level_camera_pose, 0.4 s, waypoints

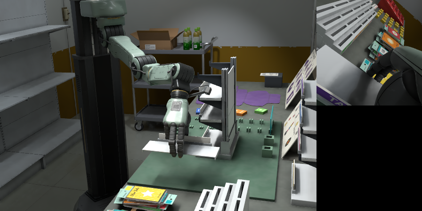R 55 556 1291, 0 100 1, -30 1 -95, 89, tips 20 3 149, 30 111 150, 8 111 150, -14 52 68. Base. Camera 705, -1 30 95, 100 5 0
R514639573500600501470501405089t500500500i500500500m500500500r500500500 B500500500

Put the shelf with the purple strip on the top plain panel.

R514614573500600501470501405075t500518500i500492501m501491500
